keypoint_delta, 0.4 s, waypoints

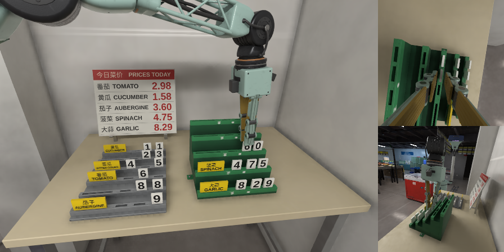R 209 305 582, 10 99 1, 12 -1 -99, 22. Base. Camera 456, 1 41 91, 100 -1 0

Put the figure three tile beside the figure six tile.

R427467502499500501499500501 B500500500
